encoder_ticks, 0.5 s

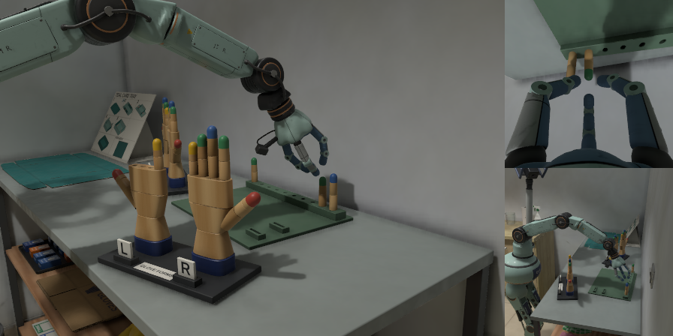R joints 8 57 55 -6 33 -49, 780 -132 130, 49 -14 -86, 64 72 25, 30, tips 0 -23 147, 20 11 147, -20 11 147. Torso joints 313. Base. Camera 24 -882 372, 59 78 -22, 79 -61 -3
2143,2694,2672,1982,2424,1491,30,0,-23,147,20,11,147,-20,11,147,313,0,0,2048

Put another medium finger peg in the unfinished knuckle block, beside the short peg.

2144,2705,2663,1986,2417,1488,30,0,-23,147,20,11,146,-20,12,147,313,0,0,2048
